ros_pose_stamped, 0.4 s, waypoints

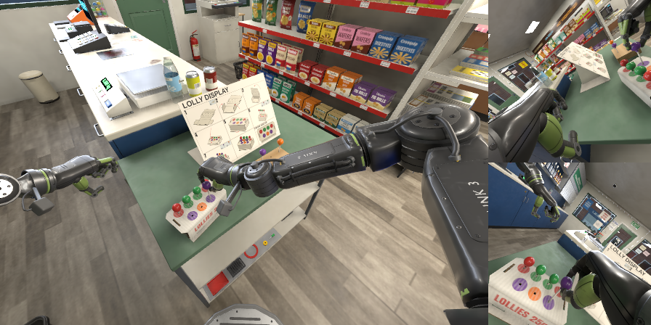R 458 125 917, 22 34 -91, 51 76 41, 10, tips 15 29 124, 15 65 125, 7 45 63, -10 42 56, -22 42 51. L 457 417 927, 33 -17 -93, -83 42 -37, 28, tips 16 -17 107, 16 -77 108, 6 -44 74, -10 -41 66, -22 -39 59. Base. Camera 102 5 1383, 69 2 -72, 2 -100 0
right_pose: {position: {x: 0.4576, y: 0.1247, z: 0.9170}, orientation: {x: 0.286, y: 0.935, z: 0.200, w: 0.056}}
right_gripper: {position: 0.0103}
right_thumb: {thumb_x: 0.0149, thumb_y: 0.0292, thumb_z: 0.1243}
right_index: {index_x: 0.0150, index_y: 0.0645, index_z: 0.1252}
right_middle: {middle_x: 0.0067, middle_y: 0.0446, middle_z: 0.0629}
right_ring: {ring_x: -0.0101, ring_y: 0.0421, ring_z: 0.0562}
right_little: {little_x: -0.0218, little_y: 0.0417, little_z: 0.0510}
left_pose: {position: {x: 0.4573, y: 0.4174, z: 0.9269}, orientation: {x: -0.515, y: 0.836, z: -0.162, w: 0.099}}
left_gripper: {position: 0.0281}
left_thumb: {thumb_x: 0.0157, thumb_y: -0.0170, thumb_z: 0.1068}
left_index: {index_x: 0.0160, index_y: -0.0767, index_z: 0.1079}
left_middle: {middle_x: 0.0062, middle_y: -0.0435, middle_z: 0.0744}
left_ring: {ring_x: -0.0099, ring_y: -0.0406, ring_z: 0.0661}
left_little: {little_x: -0.0218, little_y: -0.0393, little_z: 0.0591}
base: {forward: 0.0000, left: 0.0000, turn_left: 0.000}

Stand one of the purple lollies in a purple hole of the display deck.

right_pose: {position: {x: 0.4580, y: 0.1216, z: 0.8844}, orientation: {x: 0.288, y: 0.932, z: 0.214, w: 0.046}}
right_gripper: {position: 0.0000}
right_thumb: {thumb_x: 0.0151, thumb_y: 0.0392, thumb_z: 0.1220}
right_index: {index_x: 0.0164, index_y: 0.0547, index_z: 0.1227}
right_middle: {middle_x: 0.0067, middle_y: 0.0447, middle_z: 0.0629}
right_ring: {ring_x: -0.0106, ring_y: 0.0417, ring_z: 0.0568}
right_little: {little_x: -0.0214, little_y: 0.0417, little_z: 0.0509}
left_pose: {position: {x: 0.4575, y: 0.4173, z: 0.9268}, orientation: {x: -0.515, y: 0.836, z: -0.162, w: 0.099}}
left_gripper: {position: 0.0282}
left_thumb: {thumb_x: 0.0151, thumb_y: -0.0174, thumb_z: 0.1068}
left_index: {index_x: 0.0163, index_y: -0.0762, index_z: 0.1074}
left_middle: {middle_x: 0.0062, middle_y: -0.0435, middle_z: 0.0745}
left_ring: {ring_x: -0.0100, ring_y: -0.0411, ring_z: 0.0655}
left_little: {little_x: -0.0216, little_y: -0.0395, little_z: 0.0593}
